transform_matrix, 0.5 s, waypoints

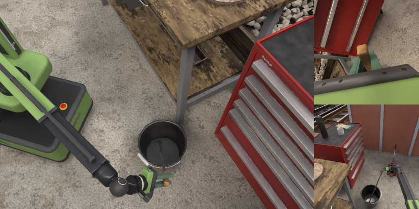R 950 -238 500, 65 46 -61, 2 -81 -59, 22. Camera 998 -493 1663, -16 45 -88, 96 29 -2
matrix: 0.759 0.022 0.651 0.950 -0.369 -0.809 0.458 -0.238 0.536 -0.588 -0.605 0.500; gripper: 0.022

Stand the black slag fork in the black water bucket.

matrix: 0.755 0.028 0.655 0.949 -0.382 -0.793 0.475 -0.238 0.532 -0.609 -0.588 0.449; gripper: 0.000
